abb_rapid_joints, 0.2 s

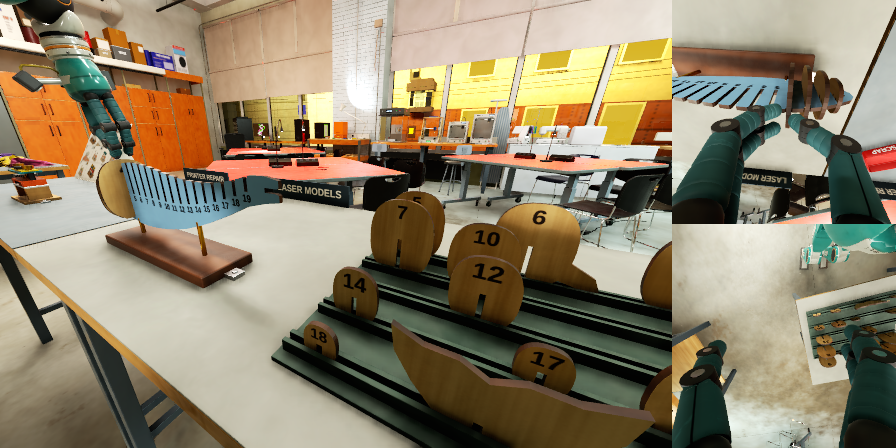R joints 19 147 19 88 -30 109 111, 292 -328 1333, 0 0 -100, 0 100 0, 126, tips 0 -75 146, 12 74 147, -12 74 147. L joints 83 121 -91 70 -58 77 65, 280 722 1036, 16 -5 -99, -18 98 -8, 7, tips 0 14 145, 12 -11 147, -12 -11 147. Torso joints 473. Base. Head 41 20. Camera 178 62 1065, 71 62 -34, 66 -75 0
T_ROB_R: MoveAbsJ [18.8,146.7,19.2,87.7,-30.5,109.1,111.0], vmax, fine, tool0;
T_ROB_R: g_MoveTo 126.1;
T_ROB_R: Set_thumb [0.0,-74.9,145.6];
T_ROB_R: Set_index [11.5,73.6,146.7];
T_ROB_R: Set_middle [-11.5,73.6,146.7];
T_ROB_L: MoveAbsJ [82.9,120.6,-91.1,70.1,-57.7,77.5,65.3], vmax, fine, tool0;
T_ROB_L: g_MoveTo 7.2;
T_ROB_L: Set_thumb [0.0,13.5,145.5];
T_ROB_L: Set_index [11.5,-10.6,147.1];
T_ROB_L: Set_middle [-11.5,-11.0,146.9];
Set_torso [472.8];
Set_base [0.0,0.0,0.0];
Set_head [41.2,20.0];

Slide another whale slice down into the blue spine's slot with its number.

T_ROB_R: MoveAbsJ [18.8,146.7,19.2,87.7,-30.5,109.1,110.9], vmax, fine, tool0;
T_ROB_L: MoveAbsJ [83.3,120.8,-86.8,75.6,-60.2,79.2,68.2], vmax, fine, tool0;
T_ROB_L: g_MoveTo 27.8;
T_ROB_L: Set_thumb [0.0,24.4,145.5];
T_ROB_L: Set_index [11.5,-21.7,147.1];
T_ROB_L: Set_middle [-11.5,-21.1,146.9];
Set_base [-0.1,0.0,0.0];
Set_head [41.1,20.0];
